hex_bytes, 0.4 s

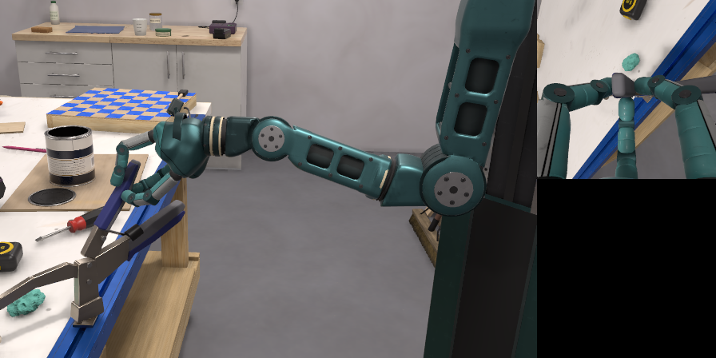R -210 367 905, -77 64 8, 64 77 1, 17, tips 0 -20 151, 16 9 153, -10 6 149. Camera 1440, 1 36 93, 100 -2 0

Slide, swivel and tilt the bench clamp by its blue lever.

801800800800800800C6F80079481186483A80478E841820
